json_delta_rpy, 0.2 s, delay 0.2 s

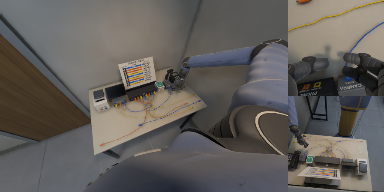R 660 -661 107, 4 -3 -100, 30 95 -2, 26, tips 0 -25 159, 15 24 160, -15 23 160. Base. Camera 125 -40 938, 57 -23 -79, -38 -92 0

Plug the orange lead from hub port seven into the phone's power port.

{"arm": {"position": {"x": -21.1, "y": -6.3, "z": 1.5}, "rotation": {"roll": -0.9, "pitch": 0.1, "yaw": -7.9}}}
